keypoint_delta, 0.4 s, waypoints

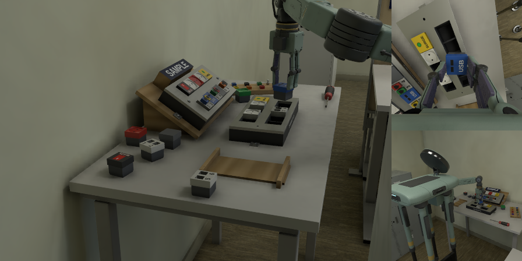R 258 329 1293, 0 100 1, 75 1 -66, 44. Base. Camera 464, -1 35 94, 100 1 0

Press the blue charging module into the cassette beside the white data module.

R474518442498501474502500523
